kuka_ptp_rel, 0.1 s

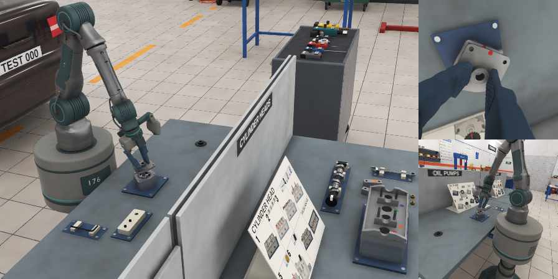R joints -9 14 141 35 26 -18, 365 116 115, 2 25 -97, 8 96 25, 26. Torso joints 207. Base. Camera 1767 -833 1076, -65 60 -46, 70 72 -4

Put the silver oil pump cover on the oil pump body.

PTP_REL {A1 0.04, A2 0.32, A3 0.00, A4 0.37, A5 -0.24, A6 -0.45}
GRIP(0.0)
